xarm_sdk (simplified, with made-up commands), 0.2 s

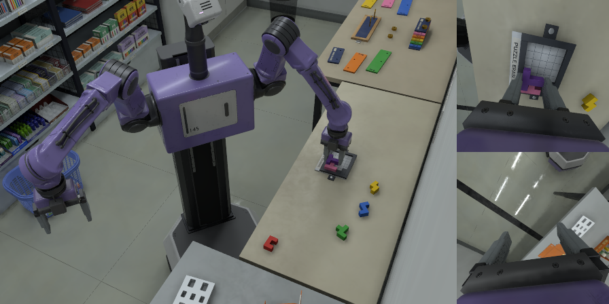R 471 -496 295, 0 0 -100, 0 100 0, 94. L 319 391 40, 0 1 -100, 74 67 1, 42. Base. Camera 1346 -318 1233, -70 21 -69, 34 94 -6
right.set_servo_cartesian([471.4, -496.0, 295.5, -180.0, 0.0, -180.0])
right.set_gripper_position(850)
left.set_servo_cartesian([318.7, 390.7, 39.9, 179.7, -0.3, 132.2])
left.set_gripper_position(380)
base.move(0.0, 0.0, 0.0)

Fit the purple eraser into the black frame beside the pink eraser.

right.set_servo_cartesian([471.6, -496.3, 295.3, -180.0, 0.1, -180.0])
left.set_servo_cartesian([318.8, 390.6, 33.3, 179.6, -0.3, 132.2])
left.set_gripper_position(328)
